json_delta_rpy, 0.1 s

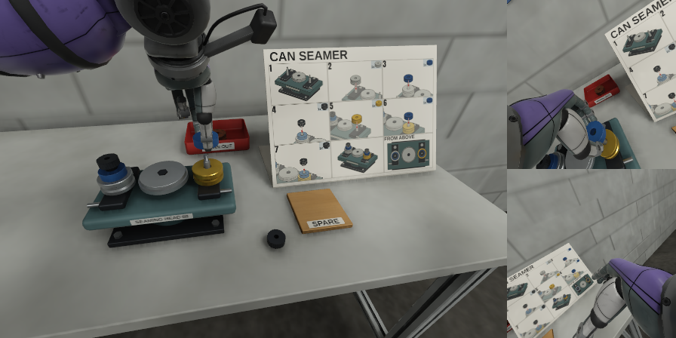R 495 -299 228, 33 77 -56, 91 -42 -4, 96, tips 15 -12 123, 21 106 124, 4 106 125, -13 107 122. L 506 198 168, 4 -1 -100, -84 -55 -3, 35, tips 15 -20 124, 24 -69 125, 7 -70 125, -10 -43 56. Base. Camera 204 25 343, 78 23 -59, 28 -96 0

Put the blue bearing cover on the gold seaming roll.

{"left": {"position": {"x": 0.3, "y": 0.3, "z": -5.3}, "rotation": {"roll": 0.2, "pitch": 0.0, "yaw": -0.2}, "grip": 0.21}}
